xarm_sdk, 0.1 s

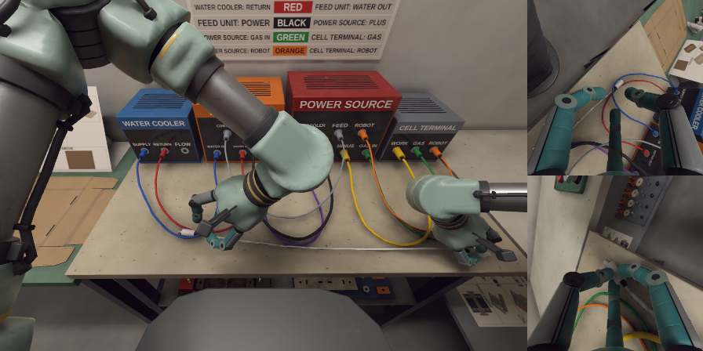R 350 -500 36, -13 -71 -70, 12 69 -72, 11, tips 0 -10 144, 15 5 146, -13 5 147. L 342 101 162, 10 63 -77, 12 76 64, 33, tips 0 25 146, 21 -12 146, -22 -12 147. Base. Head 0 45. Camera 107 -3 528, 71 0 -71, 0 -100 0
right.set_servo_cartesian([350.3, -500.0, 35.8, -134.1, -0.1, 170.0])
right.set_gripper_position(64)
right.move_thumb(0.0, -10.4, 144.5)
right.move_index(14.5, 5.4, 145.9)
right.move_middle(-13.0, 5.3, 146.5)
left.set_servo_cartesian([342.1, 100.8, 161.5, 140.1, -0.1, 171.3])
left.set_gripper_position(198)
left.move_thumb(0.0, 24.7, 146.3)
left.move_index(21.0, -12.0, 146.3)
left.move_middle(-21.6, -12.3, 146.7)
base.move(0.0, 0.0, 0.0)
head.move(-0.1, 44.7)

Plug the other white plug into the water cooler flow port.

right.set_servo_cartesian([347.0, -537.4, 36.0, -133.7, -0.1, 175.0])
right.set_gripper_position(0)
right.move_thumb(0.0, -5.1, 141.9)
right.move_index(1.0, -0.1, 139.2)
right.move_middle(0.8, -0.5, 139.5)
left.set_servo_cartesian([337.3, 90.7, 127.5, 140.1, -0.2, 170.3])
left.set_gripper_position(201)
left.move_thumb(0.0, 25.1, 146.5)
left.move_index(21.0, -11.9, 146.4)
left.move_middle(-21.3, -12.4, 146.7)
